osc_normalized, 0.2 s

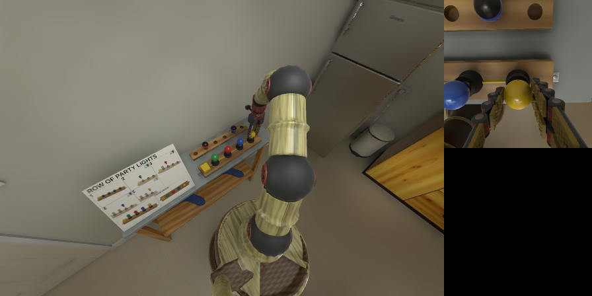R 557 -320 106, 0 0 -100, 20 -98 0, 42. Camera 42 156 923, 50 -25 -83, -44 -90 0

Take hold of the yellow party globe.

[0.000, 0.000, 0.000, 0.000, 0.001, -0.410, 0.41]
